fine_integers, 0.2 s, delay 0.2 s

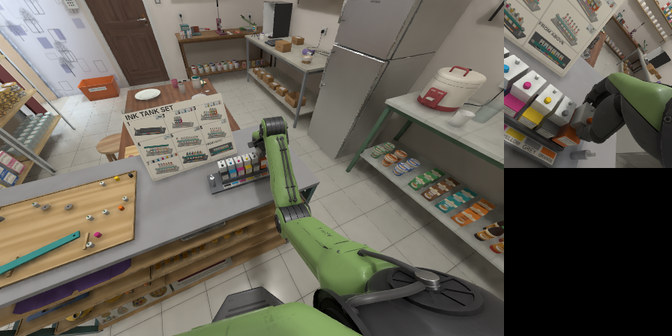R 656 -172 116, 4 -14 -99, 99 17 2, 35, tips 16 22 124, 24 73 125, 6 73 125, -10 43 55. Base. Camera 127 -17 622, 65 -14 -75, -21 -98 0
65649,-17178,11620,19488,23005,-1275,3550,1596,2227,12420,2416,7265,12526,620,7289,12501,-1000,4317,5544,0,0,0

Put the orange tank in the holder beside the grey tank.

65678,-17092,11123,19400,23057,-1306,2075,1796,4527,11820,2275,6154,12326,550,6205,12188,-1024,4235,5615,-2,0,-1
